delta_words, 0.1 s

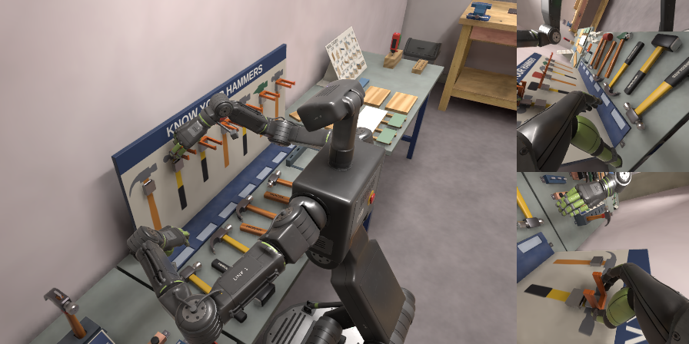R -287 797 1129, -54 76 35, -53 1 -85, 40, tips 15 19 124, 24 74 126, 7 74 125, -10 43 56, -22 42 51. L -293 982 822, -26 94 23, -67 0 -74, 96, tips 15 12 123, 21 -106 124, 4 -106 125, -13 -107 122, -28 -104 102. Base. Camera 1186, -1 62 78, 100 2 0

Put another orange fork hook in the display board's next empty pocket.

R left 1 down 11 away 1 ccw 1 tipleft 1 close 15t502529492i498486497m499487496r500499500l500500500 L right 0 tipaway 0 B500500500
